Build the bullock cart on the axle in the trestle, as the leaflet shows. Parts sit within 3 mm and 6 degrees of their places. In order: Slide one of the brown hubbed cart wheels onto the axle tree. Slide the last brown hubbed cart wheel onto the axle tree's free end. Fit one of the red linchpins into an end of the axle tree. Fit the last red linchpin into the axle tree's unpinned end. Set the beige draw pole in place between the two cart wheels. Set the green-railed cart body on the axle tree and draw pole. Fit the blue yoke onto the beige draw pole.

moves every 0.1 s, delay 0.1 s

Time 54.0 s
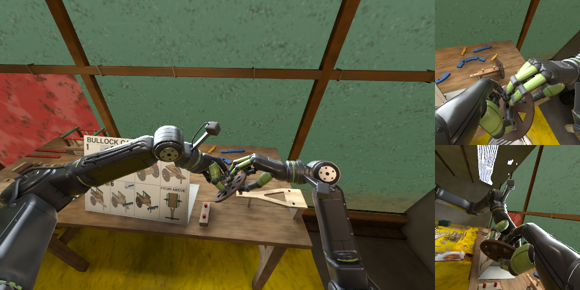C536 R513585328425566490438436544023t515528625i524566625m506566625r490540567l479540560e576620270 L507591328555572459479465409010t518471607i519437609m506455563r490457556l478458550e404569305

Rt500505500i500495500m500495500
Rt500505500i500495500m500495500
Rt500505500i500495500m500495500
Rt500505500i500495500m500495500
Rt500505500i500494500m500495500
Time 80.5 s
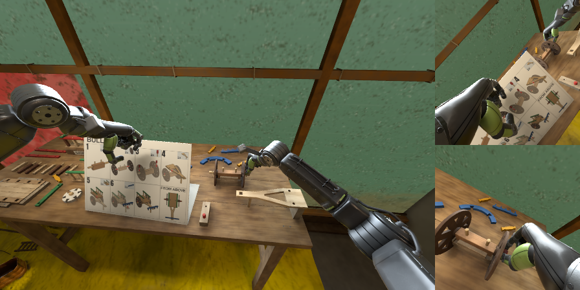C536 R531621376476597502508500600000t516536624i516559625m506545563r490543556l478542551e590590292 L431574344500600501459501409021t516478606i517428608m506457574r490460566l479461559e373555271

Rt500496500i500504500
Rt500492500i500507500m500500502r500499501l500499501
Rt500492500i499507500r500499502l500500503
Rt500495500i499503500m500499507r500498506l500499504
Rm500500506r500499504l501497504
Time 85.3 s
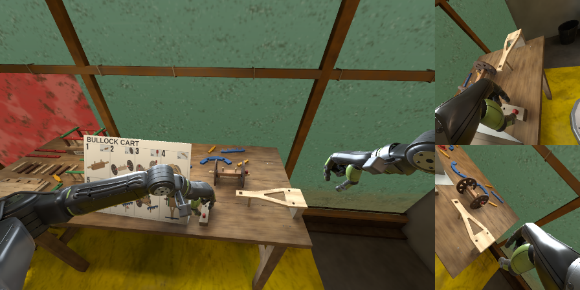C536 R586588331500600500474500596013t515527625i516566625m507544574r490540566l478539560e631565247 L487624331503600495417500444015t515475624i515432626m506457574r490460566l479461560e394577295

hold
hold
L499500500
R499500500 L498500500
hold
hold
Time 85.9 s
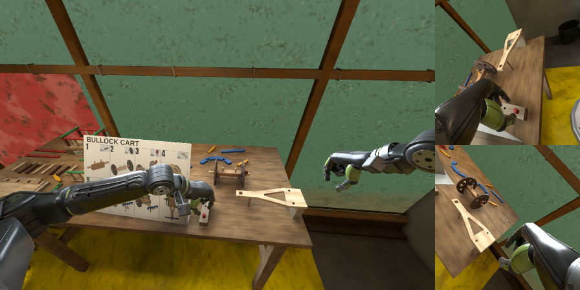C536 R586588331500600499474501596013t515527625i516566625m507544574r490540566l478539560e631565248 L487624331503600495417500444015t515475624i515432626m506457574r490460566l479461560e394577295

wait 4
L500509499
L500517498
L500517498500501500500
L499513498
L499508499
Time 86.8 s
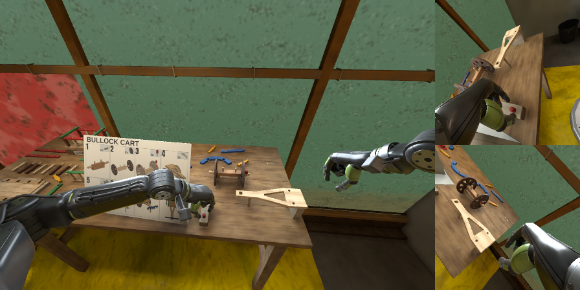C536 R586588331500600499474501596013t515527625i516566625m507544574r490540566l478539560e631565248 L487629331503600495417500445015t515475624i515432626m506457574r490460566l479461560e394580294

hold
hold
L500500499
Lt500495500i500506500
hold
Lt500495500i500506500
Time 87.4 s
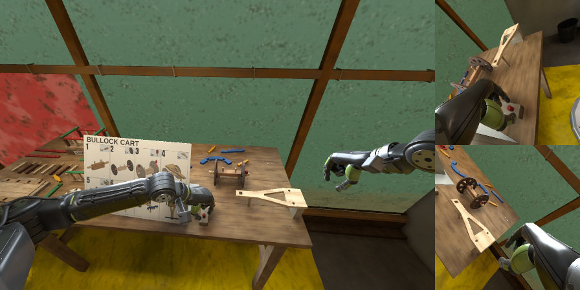C536 R586588331500600499474501596013t515527625i516566625m507544574r490540566l478539560e631565248 L487631331503600495417500445012t515473624i515435626m506457574r490460566l479461560e394580294

Lt500496500i501506500
Lt500496500i501506500
Lt500496500i501506500
Lt500496500i501506500
Lt500498500i500503499
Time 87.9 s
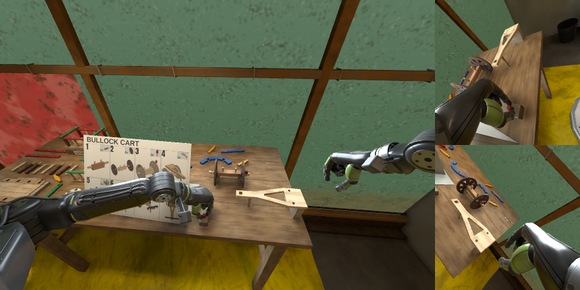C536 R586588331500600499474501596013t515527625i516566625m507544574r490540566l478539560e631565248 L487631331503600495417500445002t515467625i516443626m506457574r490460566l479461560e394580294

Lt501494498i501507497m500500499r500500499l500500499
Lt501489496i501511495m500500497r500500497l500500497
Lt501488496i502511496l501500497
Lt501488496i502511496m500500497r500500497
Lm500500497r500500497l501499498
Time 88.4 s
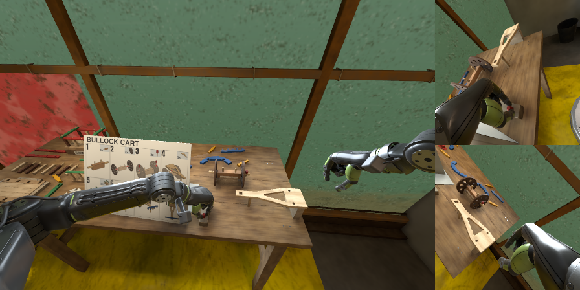C536 R586588331500600499474501596013t515527625i516566625m507544574r490540566l478539560e631565248 L487631331503600495417500445000t515466624i516444625m506457572r490460563l479461557e394580294

Lt502491498i502510497m500500497l500500498
Lt502494499i501507498m500500497r500500497l500500498
L500499500t501496499i500506498m500500497l500500498
L500493500i500505498r499499498
L500488500t502494498m500499499l500499499
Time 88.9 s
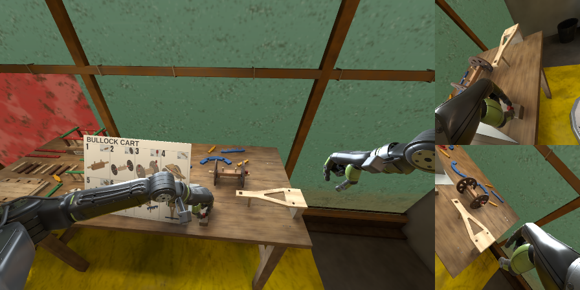C536 R586588331500600499474501596013t515527625i516566625m507544574r490540566l478539560e631565248 L487631331503600495417500445001t515467624i516445626m506456567r491460560l479460554e394580294

L502485499500498499500r499498500l500499500
L507485499500496500500
L520487502501491500500
L533488506500486500500
L537485512500483500500
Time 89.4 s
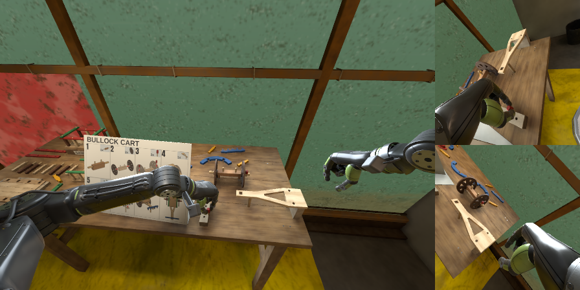C536 R586588331500600500474501596013t515527625i516566625m507544574r490540566l478539560e631565248 L493623332504600496423500437001t516466624i516444626m506455566r490458559l478459554e397579297

L534482519500481500500
L529479525500480500500e539493523
L524477529501481500500t500495499
L518476532501481500500
L514477534500481499500
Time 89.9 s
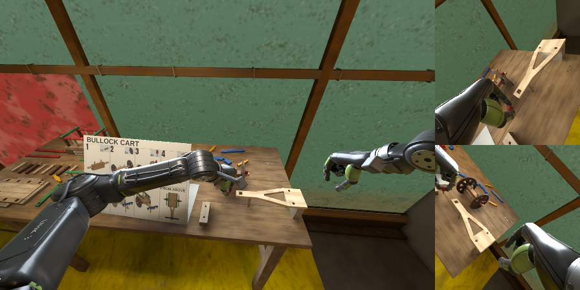C536 R586588331500600500474501596013t515527625i516566625m507544574r490540566l478539560e631565248 L509612345504600497449500414002t515467624i516444625m506455566r490458559l478459554e418578310

L508478536500481499500
L504478538501481500500
L497480539501481500500t501494498i501506498
L491484539500481500500e516483506
L483490538500481500500i501505499
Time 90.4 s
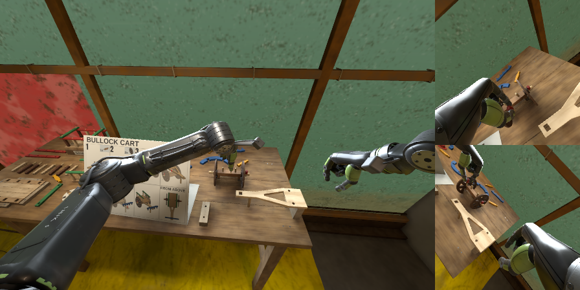C536 R586588331500600499474501596013t515527625i516566625m507544574r490540566l478539560e631565248 L511601366506600499483500401001t515466624i516444625m506455566r490458559l478459554e433571316

L476496535501481500500i501506499
L469504527501482500500t501495499i501506498
L467510519501483500500
L472513510501488500500
L479511504500493500500i501505499
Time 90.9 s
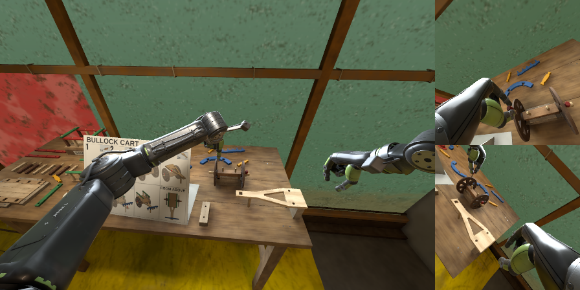C536 R586588331500600499474501596013t515527625i516566625m507544574r490540566l478539560e631565248 L497601381506600501516500401002t515467624i516445625m506455566r490458559l478459554e434568317

L489507501
Lt500497499i500503499
L499500499t500497500i500503499
Lt499499501i500500501m500501508r500502507l501502506
Li500500501
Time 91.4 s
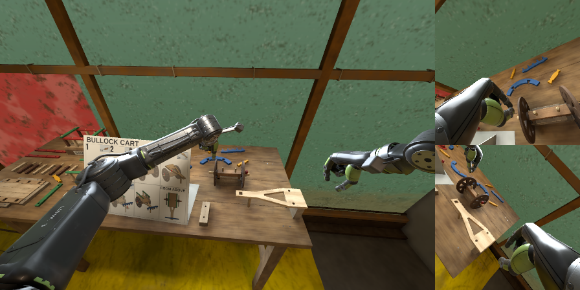C536 R586588331500600499474501596013t515527625i516566625m507544574r490540566l478539560e631565248 L493604382506600501520500402000t516462623i517449625m506456567r490458560l478459554e431570316

Lt499497500l500501505
Lt500496500
Lt500495500
Lt500498499i500503499
Lt501496498i501506498m500500498r500500498l501500498
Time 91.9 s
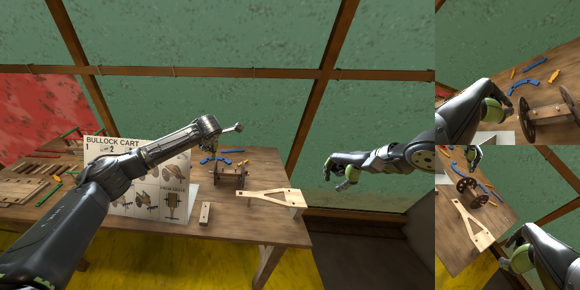C536 R586588331500600499474501596013t515527625i516566625m507544574r490540566l478539560e631565248 L493604382506600501520500402000t515460625i517448626m506456574r490460566l478461560e431570316

Lm500500497r500500497l501500497
Lm500500497
Lt500495499m500500497r500500497l500500498
L502496500t500497499i500503499
L508486502t500503500i499496500m500500501r500500501l500500501
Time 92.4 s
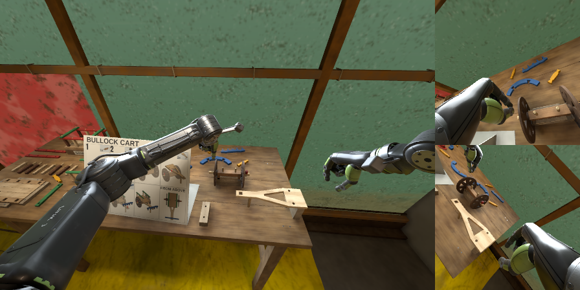C536 R586588331500600499474501596013t515527625i516566625m507544574r490540566l478539560e631565248 L493604382506600501520500402000t515460624i517449625m506456570r490460563l479461557e432570316

L513476504t500511500i498484501m500500503
L514470505t500514500i498483501m500500504r500499503
L511463505i499487500r500500502l500500502
L505454505i500495499r500500502
L500448505
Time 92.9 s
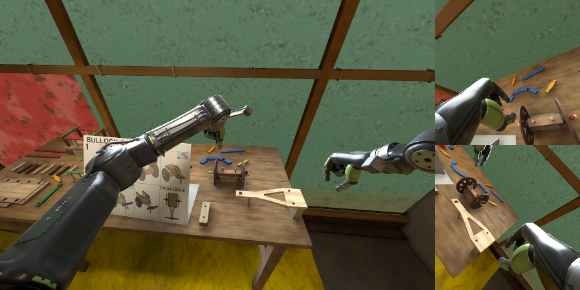C536 R586588331500600499474501596013t515527625i516566625m507544574r490540566l478539560e631565248 L500588385506600501520500402014t515474624i515433626m507456574r490460565l478461559e439562318

L498445504e511463501
L498444504
L498445505
L498451504
L498460503
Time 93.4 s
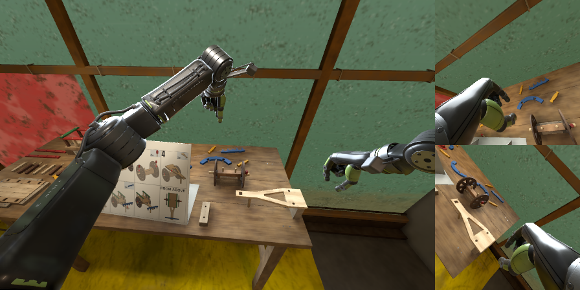C536 R586589331500600499474501596013t515527625i516566625m507544574r490540566l478539560e631565248 L499558388506600501520500402016t515475624i515432625m507456574r490460566l478461559e447544318

L499474501500500500500
L499489500
hold
L498500500
hold
